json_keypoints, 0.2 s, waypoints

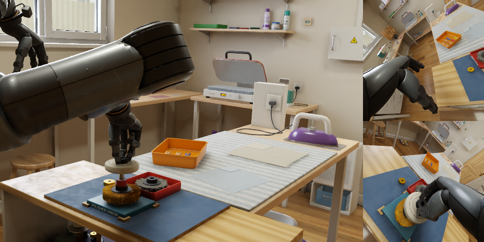R 581 -227 989, -1 0 -100, 100 -3 -1, 22, tips 17 27 123, 25 66 125, 6 66 125, -14 42 56. L 616 74 1192, 0 0 -100, -100 0 0, 96, tips 17 13 122, 29 -106 123, 6 -107 125, -18 -107 121. Camera -351 -669 1291, 94 29 -19, 30 -95 4
{"right": {"points": [582.6, -226.7, 1108.6, 560.0, -226.1, 988.9, 602.4, -227.4, 988.4], "thumb": [16.7, 26.9, 123.3], "index": [25.2, 65.9, 124.7], "middle": [5.6, 65.8, 124.6], "ring": [-13.5, 42.5, 56.3]}, "left": {"points": [616.1, 74.5, 1312.5, 558.0, 74.3, 1192.6, 674.0, 74.4, 1192.4], "thumb": [16.9, 12.7, 122.0], "index": [29.1, -106.0, 123.5], "middle": [5.6, -106.9, 124.6], "ring": [-18.0, -107.0, 121.0]}}

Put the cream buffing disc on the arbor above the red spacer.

{"right": {"points": [582.7, -226.8, 1103.4, 567.7, -226.3, 983.6, 595.0, -227.2, 983.3], "thumb": [17.6, 39.1, 120.2], "index": [25.2, 59.6, 123.3], "middle": [5.6, 58.6, 122.2], "ring": [-13.4, 42.2, 56.5]}, "left": {"points": [616.0, 74.3, 1312.5, 557.9, 74.2, 1192.6, 673.9, 74.3, 1192.5]}}
